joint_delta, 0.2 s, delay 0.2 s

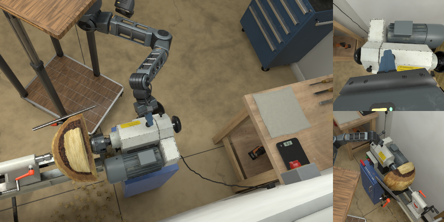R joints -14 92 69 101 113 89 -52, 865 -341 1241, 49 -31 -82, -53 -85 1, 0. Torso joints 395. Camera 978 -786 2394, -6 42 -91, 88 45 15

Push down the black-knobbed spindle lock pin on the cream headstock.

R498495505504505497498501
